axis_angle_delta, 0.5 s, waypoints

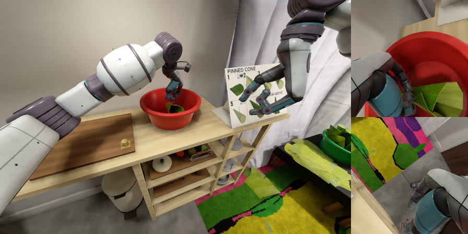R 587 -234 223, 33 48 -81, -70 -45 -56, 15, tips 22 33 153, 23 83 155, 9 54 93. L 821 27 115, -13 31 -94, -86 44 27, 0, tips 25 -49 133, 29 -66 135, 9 -56 78. Base. Head 0 36. Camera 266 0 403, 81 0 -58, 0 -100 0

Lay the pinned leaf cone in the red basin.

right position: -0.1 0.0 0.0; rotation: 0.96 0.00 -0.27 0.8; gripper: 1.6; thumb: 0.0 0.0 0.0; index: 0.0 0.0 0.0; middle: 0.0 0.0 -0.1
left position: 0.2 -0.3 -3.8; rotation: 0.99 0.16 0.03 2.7; gripper: 0.1; thumb: 0.0 -0.5 -0.3; index: 0.1 0.7 -0.4; middle: 0.0 0.0 0.0
base: 0.0 0.0 0.0
